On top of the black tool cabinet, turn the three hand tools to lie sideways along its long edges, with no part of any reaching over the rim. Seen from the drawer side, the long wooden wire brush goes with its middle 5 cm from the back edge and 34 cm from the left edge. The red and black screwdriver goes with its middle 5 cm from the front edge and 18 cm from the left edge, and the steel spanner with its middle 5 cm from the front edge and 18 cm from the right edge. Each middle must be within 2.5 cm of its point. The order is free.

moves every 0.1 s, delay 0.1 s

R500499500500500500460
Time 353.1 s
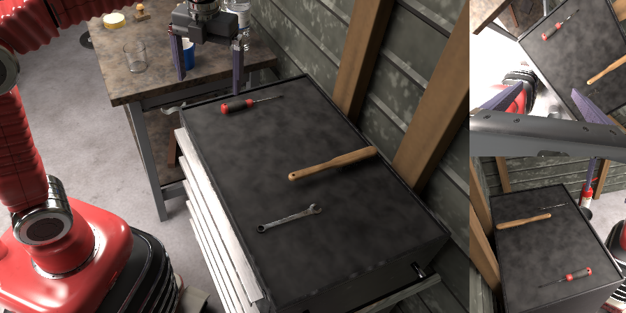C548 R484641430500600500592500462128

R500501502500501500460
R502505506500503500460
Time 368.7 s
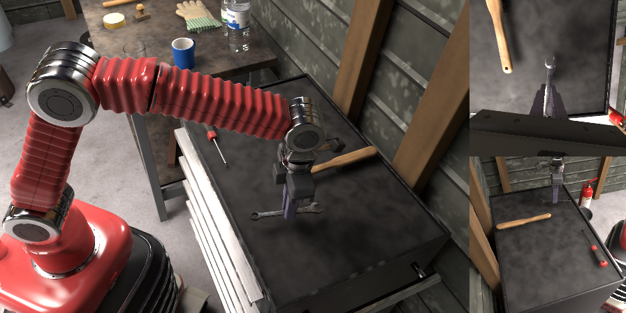C548 R530694377500600500510500401013

R491499494500519501500
R491499495500519501500
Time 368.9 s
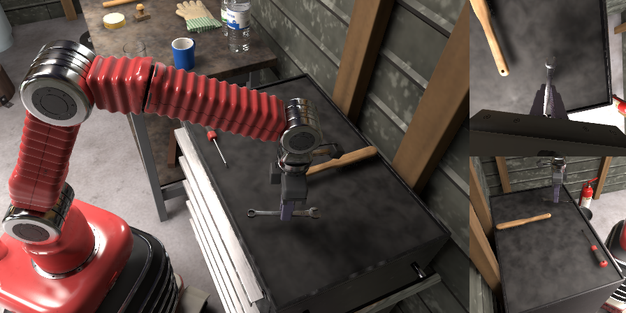C548 R528694376500600500496500400013

R491499495500519500500
R491498495500519500500
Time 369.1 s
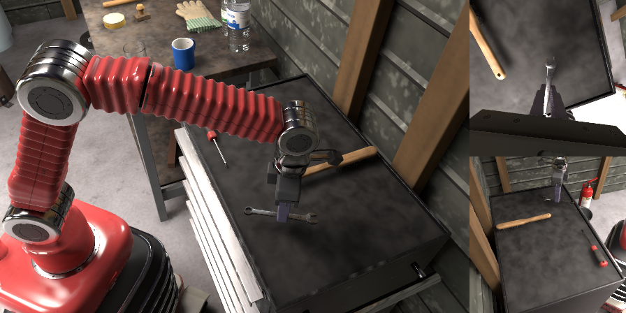C548 R526694375499600500481500402013

R491498495500519500500
R491499495500520500500
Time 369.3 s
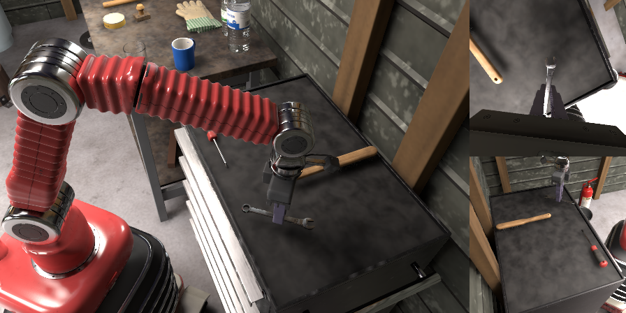C548 R524694373500600500467500406013

R491499495500520500500
R491499495500519500500
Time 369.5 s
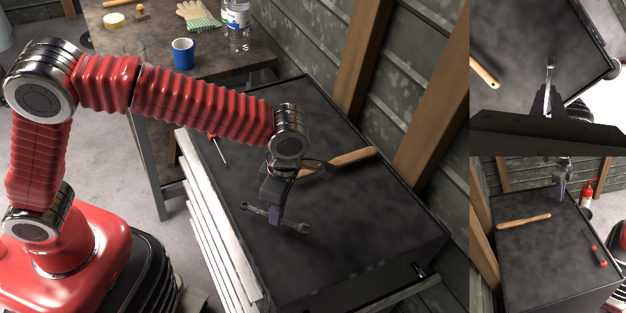C548 R522694372500600500453500412013

R491499495500519500500
R491499495500519500500
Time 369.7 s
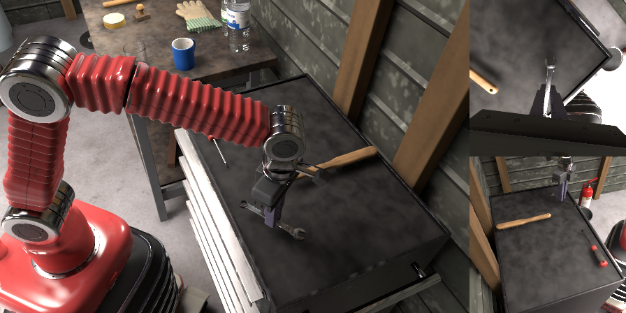C548 R520694371500600500441500420013

R491501495500519500500
R492505495500519500500
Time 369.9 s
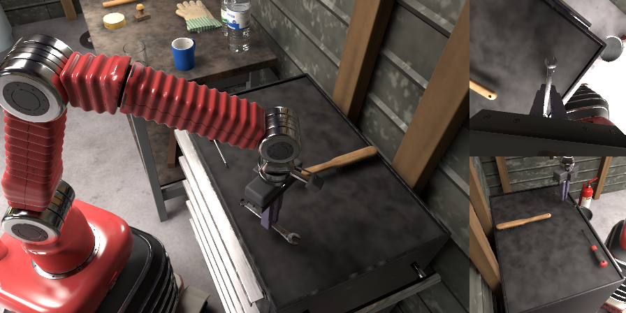C548 R518695370500600500429500429013

R492509496500519500500
R494511497500519500500
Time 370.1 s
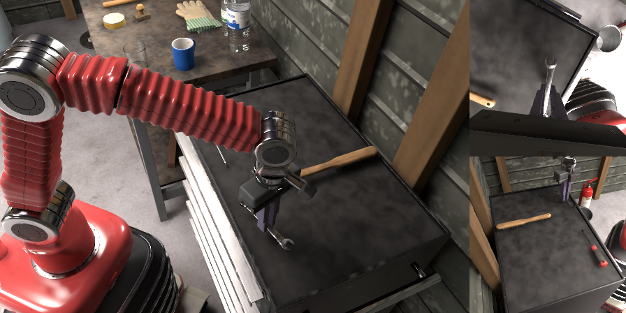C548 R516696369500600500420500440013

R495511497500517500500
R498510498500513500500
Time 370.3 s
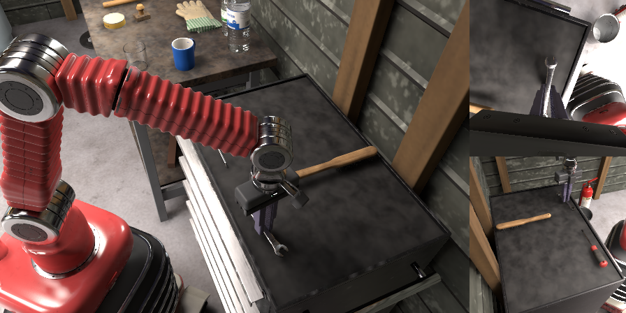C548 R515699369500600500412500452013

R499509499501508500500
R500506500500504500500
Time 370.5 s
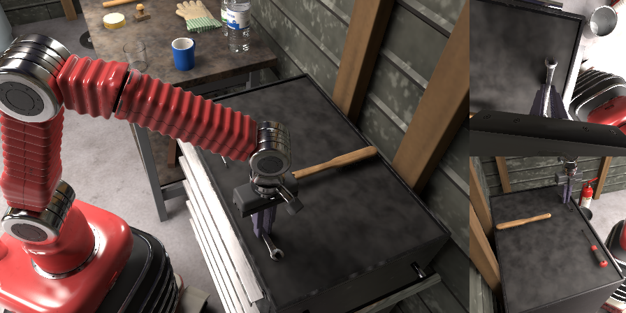C548 R515701368500600500408500460013

R500503500500502500513
hold
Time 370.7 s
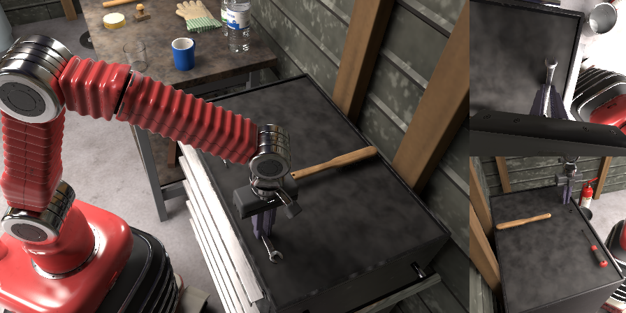C548 R515703368500600500407500462013

hold
hold
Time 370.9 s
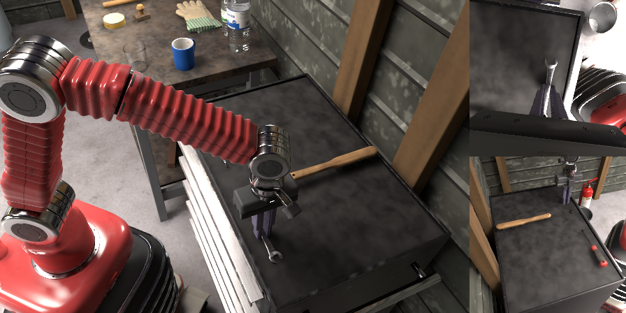C548 R515703368500600500407500463013

hold
hold
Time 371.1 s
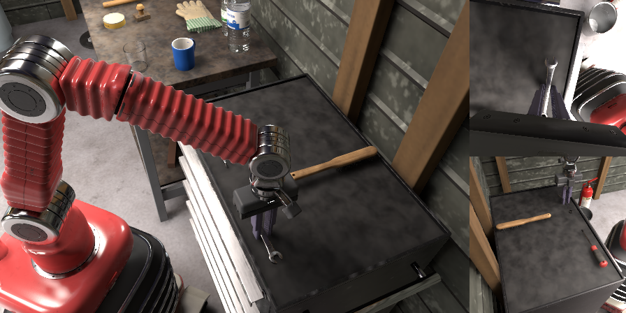C548 R515703368500600500407500463022

hold
hold
R500489500500499500500
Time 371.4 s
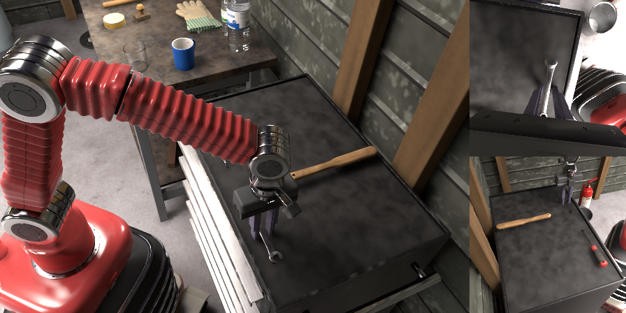C548 R515703368500600500407500463026

R501478501500496499500
R506468504500490498500
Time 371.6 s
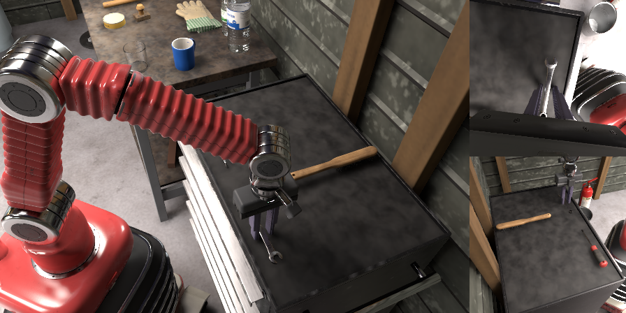C548 R514702368499600500407500462026

R510465509500485498526
R516474515500482497500
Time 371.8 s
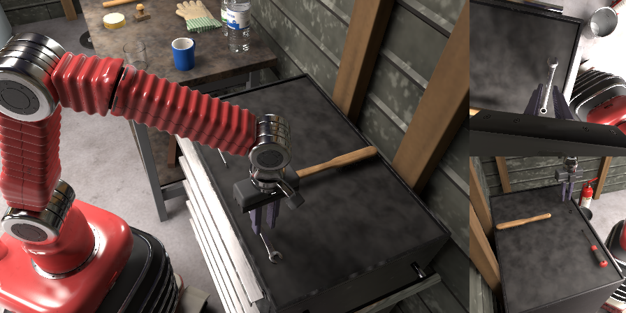C548 R516695369501600500410501456026

R522486519500481497500
R526495522500481497500
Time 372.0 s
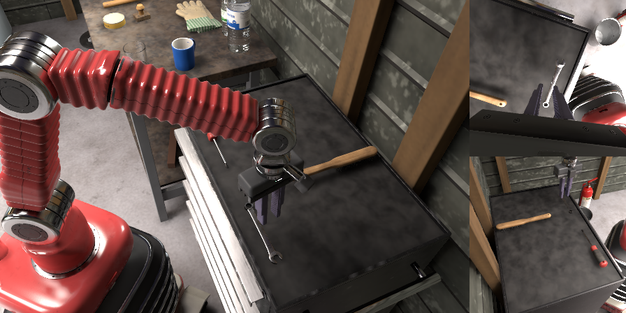C548 R519689372503600501417503444028

R528499524501481496500
R528499524501481496500
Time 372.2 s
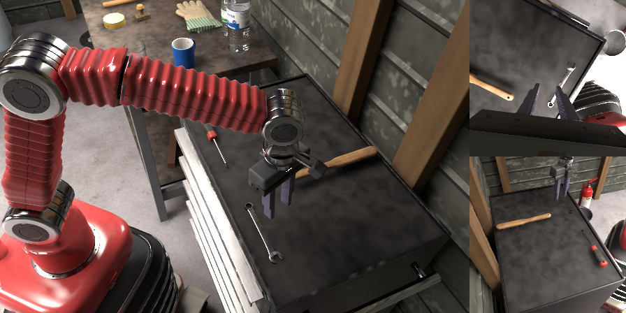C548 R524688377505600501426504433046

R528499524501481497500
R528499524502481497500
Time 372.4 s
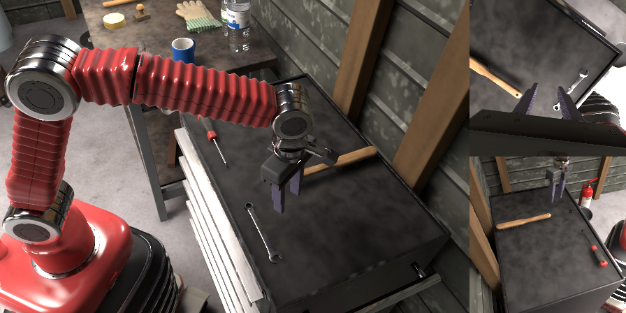C548 R531688382508600503437507423052

R528499524502481496500
R528499524502482496500
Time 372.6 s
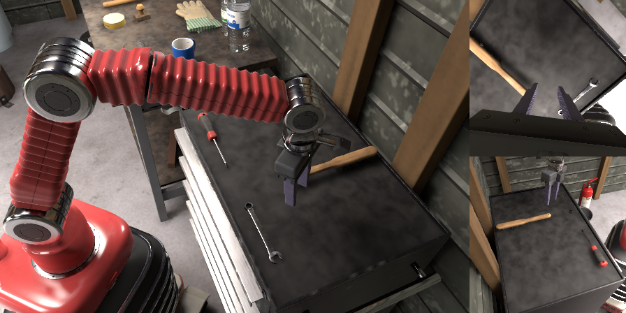C548 R537688388509599505449509414052

R528499524502482497500
R528499524503481497500
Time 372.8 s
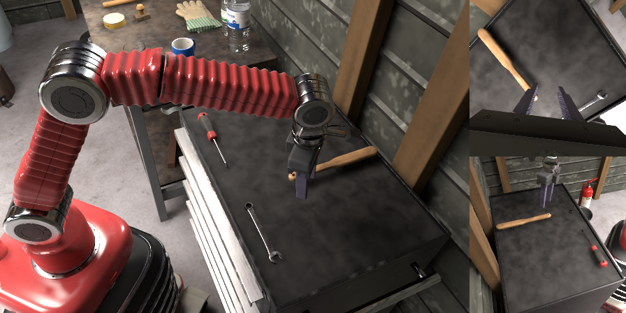C548 R543688393510599508462511408052

R528499524503481497500
R528499524503482497500
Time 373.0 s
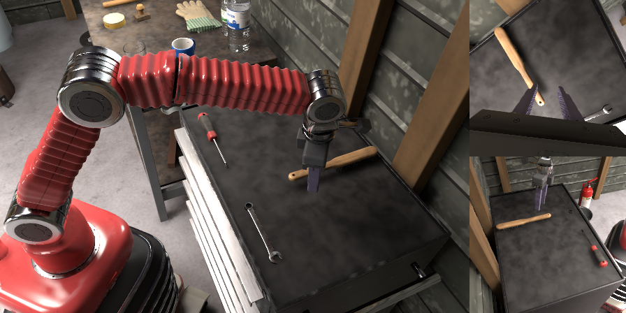C548 R549688398511599511476513404052

R528499524503482498500
R527499524503481498500
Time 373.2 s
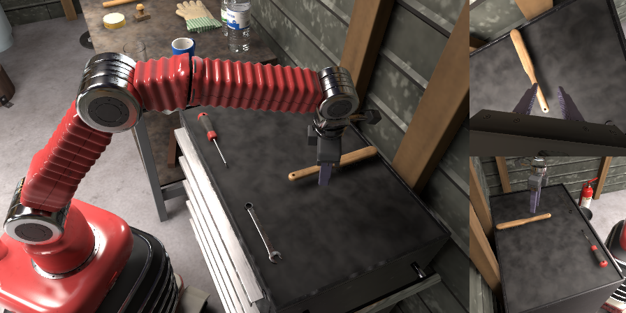C548 R555688403511598515489516402052

R527500524503481498500
R524499521503481498500
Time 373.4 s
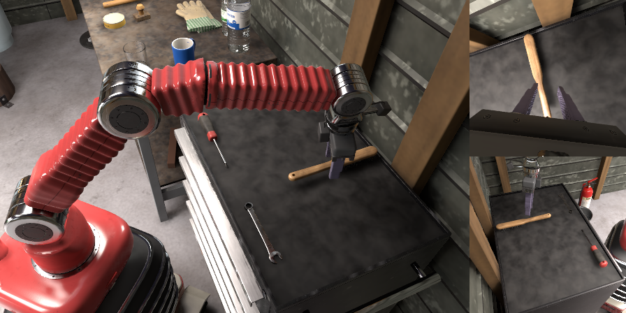C548 R561688409509598518504518402052

R520499517504482498500
R514499511504484499500
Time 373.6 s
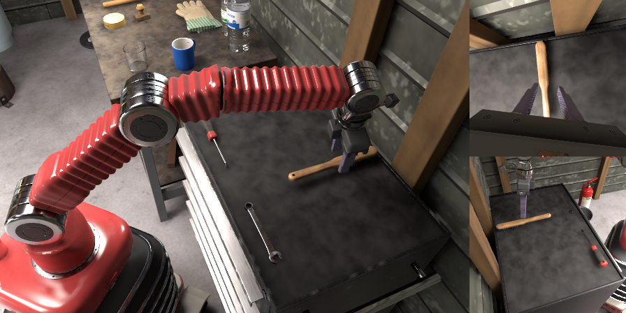C548 R567688414508597521518520404052

R508499507503487499500
R504499503501493499500
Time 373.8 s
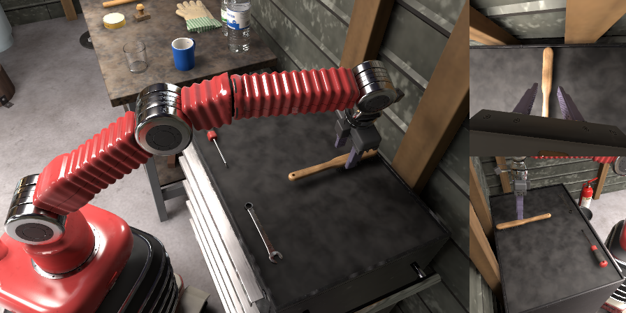C548 R570688416505597525531522407052

hold
hold
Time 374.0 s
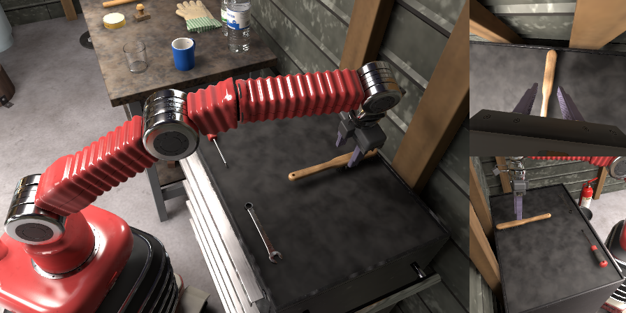C548 R571688417505596526537523410052

hold
R499506501500500502500
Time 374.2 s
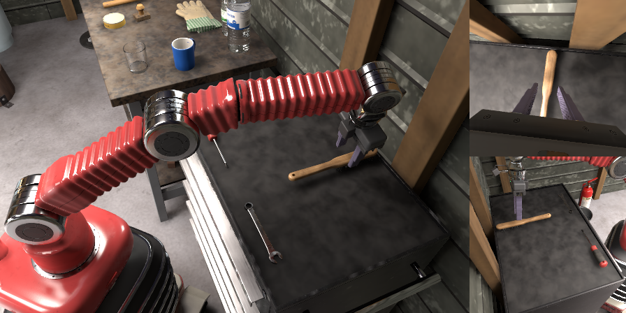C548 R571688417505596526537523410052

R499514502500500503500
R499519504500500503500
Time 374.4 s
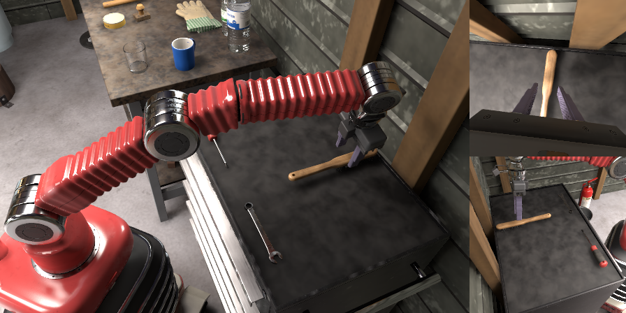C548 R571689417504596526536523410052

R499519505500500501484
R500517504
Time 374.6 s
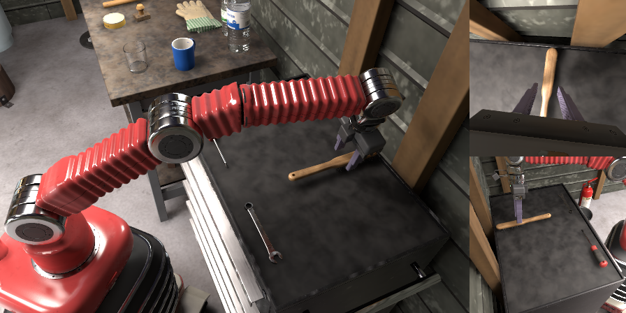C548 R571693418501597526536524410052

R500510503
hold
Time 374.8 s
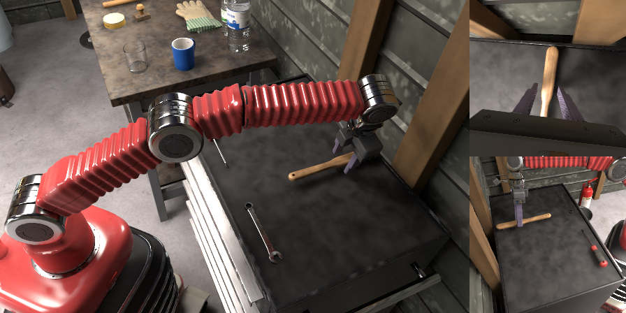C548 R571697419501597526536524410052

hold
hold
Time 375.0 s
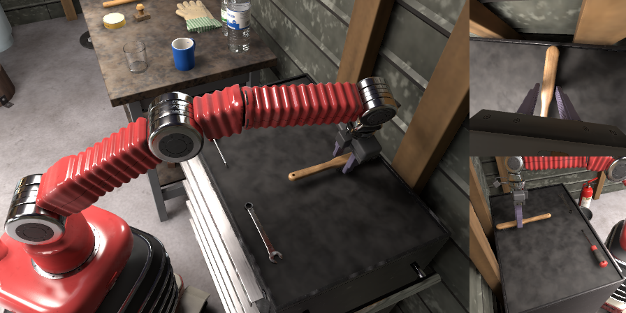C548 R571699420501597526536524410038

R500499500500500501464
hold
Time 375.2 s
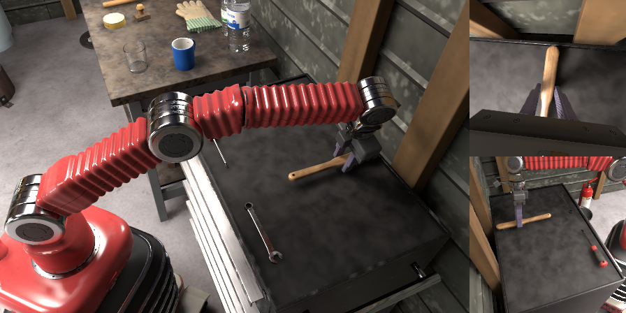C548 R571699420501597526536524410036

hold
hold
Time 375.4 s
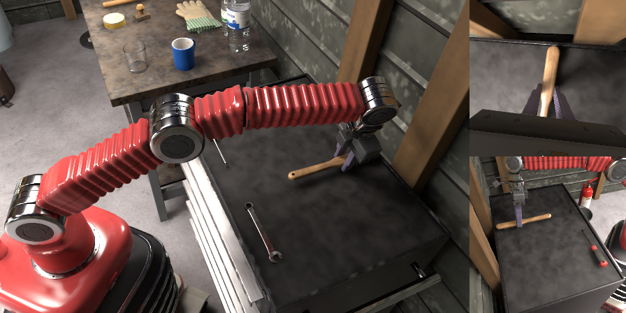C548 R571699420501597526536524410030

R500496499
R500490499
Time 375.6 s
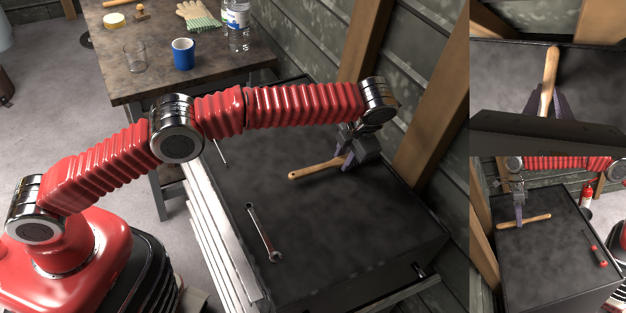C548 R571698420501597526536524410030

R500482500
R499477500
